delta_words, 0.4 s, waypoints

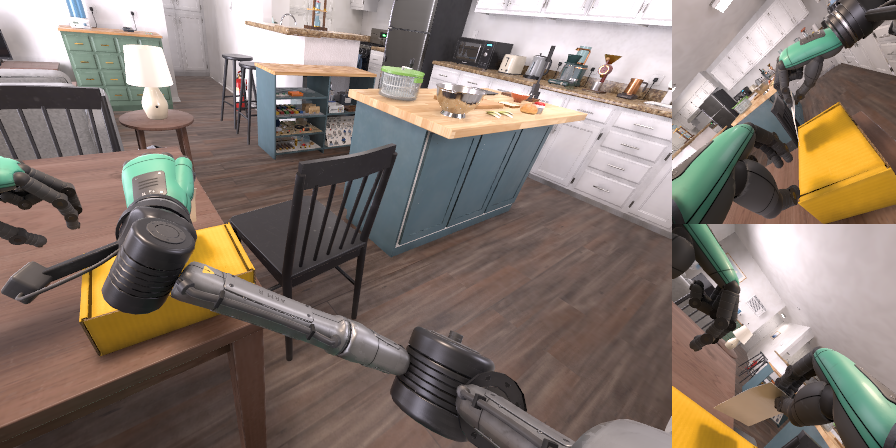R -221 246 389, -15 66 74, -41 -72 56, 0, tips 13 43 124, 25 51 125, 6 54 125, -10 43 56, -22 42 51. L -363 283 344, 29 91 28, -68 41 -61, 30, tips 15 -25 124, 24 -69 126, 6 -70 125, -9 -40 66, -21 -39 60. Base. Head -25 20. Camera 1192, 6 56 83, 99 -11 0

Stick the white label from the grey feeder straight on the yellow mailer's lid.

R right 1 down 1t501521491i496491496m500487492r500499500l501499500 L right 0 open 1t500500500i500500500m500500500r500500500l500500500 B500500500
